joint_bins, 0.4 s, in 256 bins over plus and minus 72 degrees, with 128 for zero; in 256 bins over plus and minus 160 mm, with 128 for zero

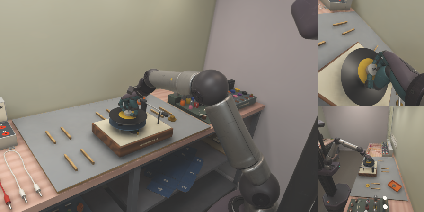R joints -32 36 -47 79 -132 -44 144, 671 58 137, 0 0 -100, 98 17 0, 19, tips 17 24 106, 17 71 107, 6 45 63, -10 42 56, -22 42 51. Torso joints 592. Base. Camera -115 644 637, 65 -64 -41, -66 -74 11

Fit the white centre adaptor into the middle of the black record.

126 128 126 129 128 130 131 56 127 119 130 127 136 130 128 128 128 128 128 128 128 128 128 128 128 128 128
